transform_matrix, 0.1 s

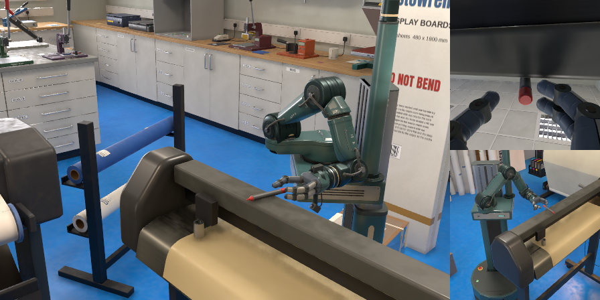R 210 403 153, 83 55 -1, -55 83 0, 35, tips 0 -32 122, 10 18 123, -10 18 123. Camera 305 1496 662, 5 -94 -35, -100 -6 1
matrix: -0.012 -0.552 0.834 0.210 -0.003 0.834 0.552 0.403 -1.000 0.004 -0.012 0.153; gripper: 0.035; thumb: 0.000 -0.032 0.122; index: 0.010 0.018 0.123; middle: -0.010 0.018 0.123

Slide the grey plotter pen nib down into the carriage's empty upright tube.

matrix: -0.005 -0.549 0.836 0.210 0.000 0.836 0.549 0.403 -1.000 0.002 -0.004 0.153; index: 0.010 0.018 0.124
